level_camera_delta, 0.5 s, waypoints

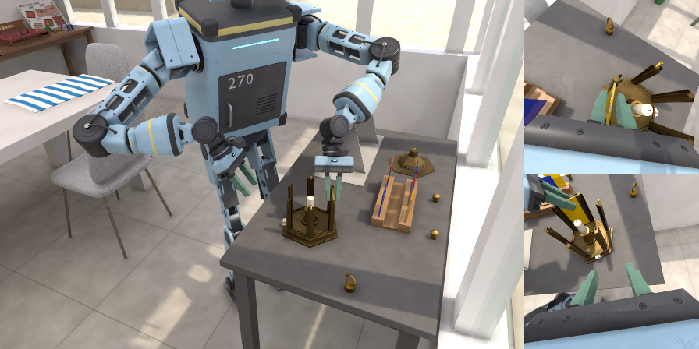R -63 632 898, 55 81 -20, -35 1 -94, 50. L 184 682 900, -6 83 -56, -99 0 11, 17. Base. Camera 806, -2 55 84, 100 4 0

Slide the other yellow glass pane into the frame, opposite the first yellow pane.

R500500500 L564433500500510500516 B500500500
